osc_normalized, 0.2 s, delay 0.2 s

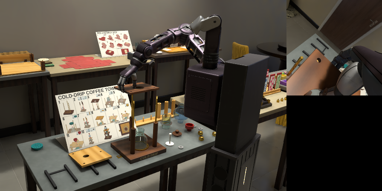R 411 104 337, 0 0 -100, 27 96 0, 50, tips 13 6 105, 20 68 105, 6 68 105, -8 33 49, -17 32 45. Base. Camera -497 1104 777, 60 -73 -33, -77 -64 3

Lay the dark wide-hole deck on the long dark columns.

[-0.080, 0.029, -0.035, -0.024, -0.046, 0.000, 0.14, 0.000, 0.000, 0.000, 0.000, 0.000, 0.000, 0.000, 0.000, 0.000, 0.000, 0.000, 0.000, 0.000, 0.000, 0.000, 0.000, 0.000, 0.000]
